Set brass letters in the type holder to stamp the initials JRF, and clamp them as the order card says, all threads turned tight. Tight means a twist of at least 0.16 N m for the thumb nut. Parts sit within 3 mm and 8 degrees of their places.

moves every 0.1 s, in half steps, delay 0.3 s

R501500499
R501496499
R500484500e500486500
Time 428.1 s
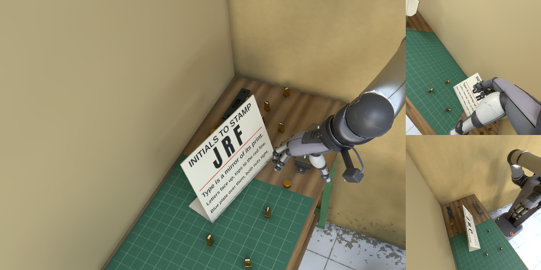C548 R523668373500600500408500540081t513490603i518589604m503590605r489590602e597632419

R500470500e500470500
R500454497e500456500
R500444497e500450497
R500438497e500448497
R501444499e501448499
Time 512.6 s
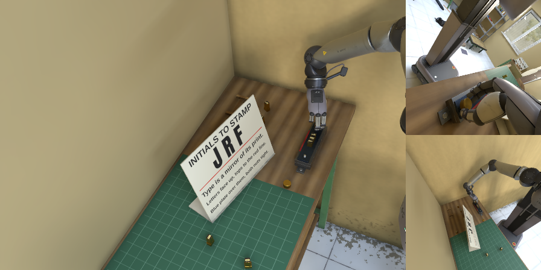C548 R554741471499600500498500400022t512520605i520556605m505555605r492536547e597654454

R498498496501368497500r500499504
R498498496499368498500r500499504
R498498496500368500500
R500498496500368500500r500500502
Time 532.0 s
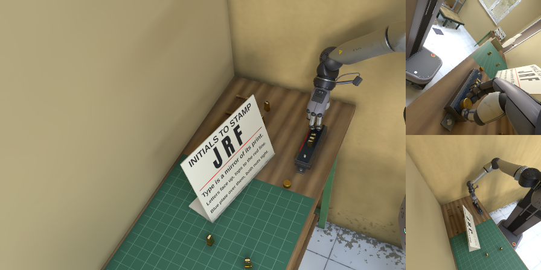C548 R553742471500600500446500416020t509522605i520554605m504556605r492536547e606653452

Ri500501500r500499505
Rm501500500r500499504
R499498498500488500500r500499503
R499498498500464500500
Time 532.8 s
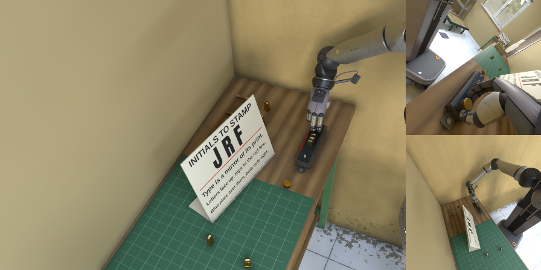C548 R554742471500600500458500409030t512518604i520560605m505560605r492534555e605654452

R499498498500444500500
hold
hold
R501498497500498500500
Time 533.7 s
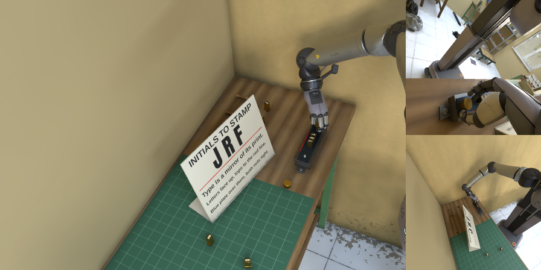C548 R554742471500600500513500401030t512518604i520560605m505560605r492534555e594657454

R498504496
R498504496t500504500i500496500m500495500
R499502498t500503500i500496500m500495500
Rt500503500i500496500m500495500
R501500497t500504500i500496500m500495500
Rt500503500i499499500m500498499
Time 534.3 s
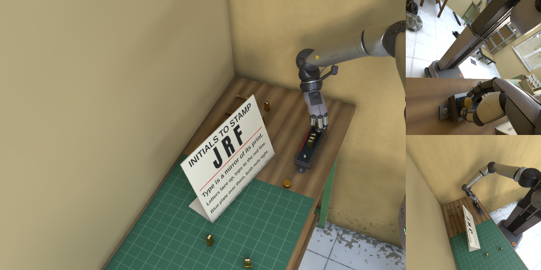C548 R553742471500600500513500401021t513522604i520556605m505555605r492534555e594658454

R502498499502502499500t501511497i499496498m500495497r500500499
R500496500500516500500t502520493i498492497m499492495r500500497
R499494498500528500500t503522492i499491497m499491496
R501494497500526500500i499489497m499489496
Rr500500498
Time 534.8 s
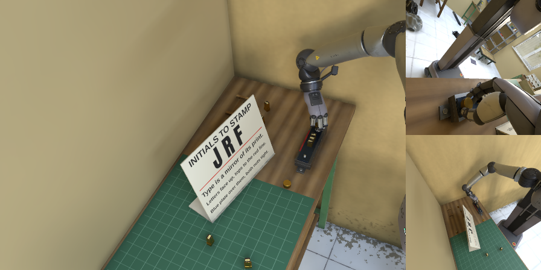C548 R553743470500600500512500401016t512524604i520554605m505552605r492534555e594658454

Rt505520493r500500498
Rr500500498
hold
R501496497500504500500t506524490i497488495m500489494r500500498
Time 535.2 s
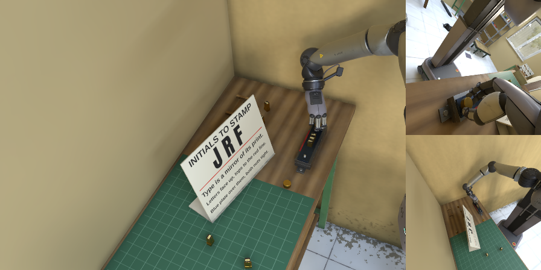C548 R553742471500600500499500400014t511525604i521553605m504551605r492534551e596657454

R501494497500522500500t506528488i497486495m500487493
R501494497500542500500t507530487i497484494m500485493r500501498
R501494497500556500500
R503494496500562500500
R503494496500564500500
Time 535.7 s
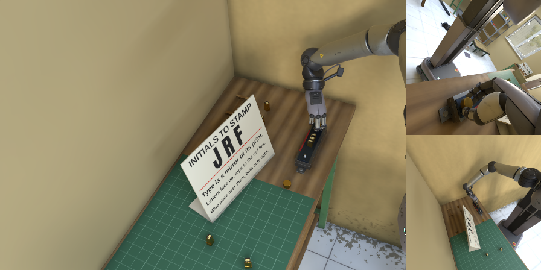C548 R553742471500600500495500400014t510525604i521553605m504550605r492534549e597657454

R503494496500560500500t512529487i495485494r499501499
R501494497500542500500
R503494496500522500500t515528487i495484494
hold
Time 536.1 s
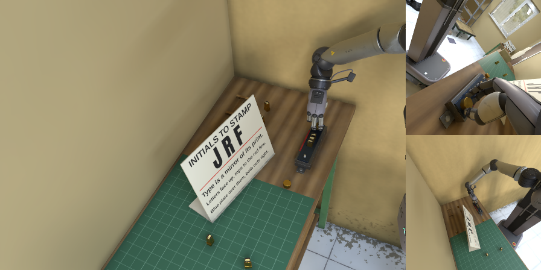C548 R553742471500600500460500408011t506527603i522551605m504550605r492535548e603655452

Rt516527487i498483493m500491495
Rm500494497
R510496493i498482492m500496497
hold
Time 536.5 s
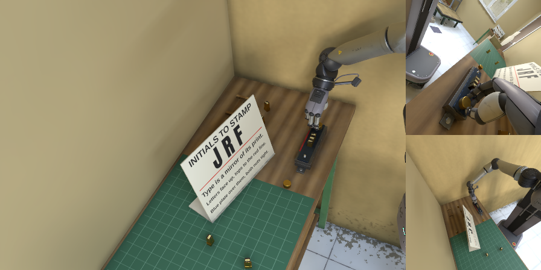C548 R552742471500600500444500417006t506529603i519552605m505544603r491536547e607654452

Rt515526487i495481491m500498499
hold
Rt512520491i497485494m500499500
Rt504507498i502494498
R511494492t499499500i503501500m500501499
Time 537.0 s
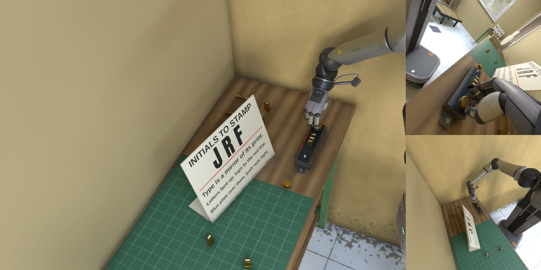C548 R552742471500600500443500418005t508530603i520552605m505542601r491536547e607654452

R511492492t500498500i502502500m500502499
R510488493t501498500i502503500m500504500
R510480493t501497500i502503500m500504500
R509466491t503487501i501511500m501518502r500499504
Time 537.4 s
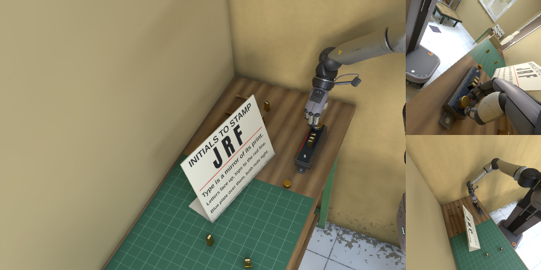C548 R552742471500600500443500418007t507528603i519553605m505542602r491536547e607654451

R507442487t504487501i500514499m501523501r501498505
R504426491i499509500m501520501r501498506
R501442497t503496500i499501500m500507501r500499504e512474493
R496464502i499497500m500500501r500500503
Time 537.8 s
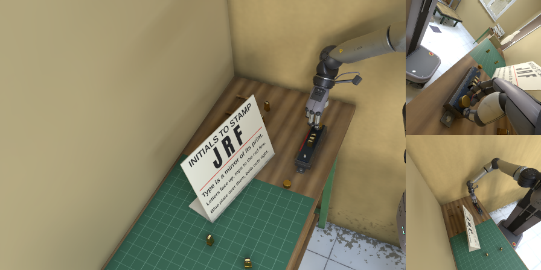C548 R553740471500600500443500418020t508523603i521560605m505550603r491536548e609654451

R496482500m500497501r500500502
hold
hold
R501498497
